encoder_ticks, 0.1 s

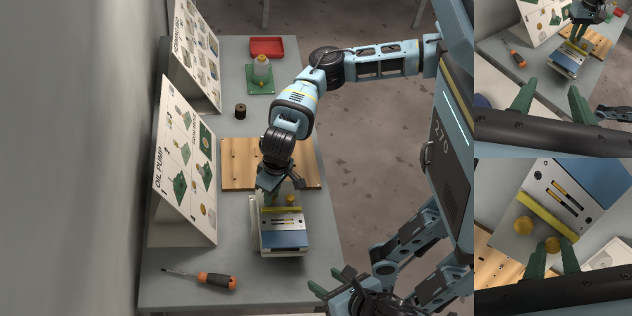R joints 88 14 -85 78 76 -88 102, 503 -35 98, 1 1 -100, 62 79 1, 23. L joints 104 84 -103 118 -54 35 -52, 428 280 218, 37 -73 -58, -89 -46 0, 50. Torso joints 497. Base. Camera 667 791 1193, -5 -66 -75, -100 5 3
3046,2202,1081,2937,2908,1050,3210,23,3228,3002,874,3394,1429,2449,1453,50,497,0,0,2048

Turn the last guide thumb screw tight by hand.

3039,2203,1093,2938,2896,1041,3378,0,3229,3002,874,3395,1428,2449,1455,50,497,0,0,2048
